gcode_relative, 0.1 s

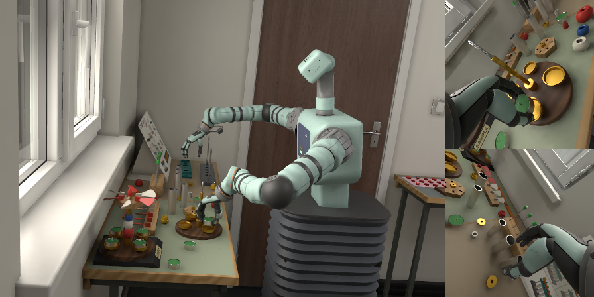R 502 -384 162, 0 -1 -100, 91 43 -1, 51, tips 13 8 105, 20 71 106, 6 71 105. L 436 112 60, 0 0 -100, -88 48 0, 32, tips 13 -16 105, 20 -60 105, 5 -60 105. Base. Camera 532 1634 689, -8 -97 -23, -99 6 9

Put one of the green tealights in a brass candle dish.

T1 G91 G1 X0.0 Y0.0 Z0.0 A0.0 B0.0 C0.0 S51.3
T2 G91 G1 X-1.0 Y0.2 Z0.0 A0.0 B0.0 C0.0 S16.7
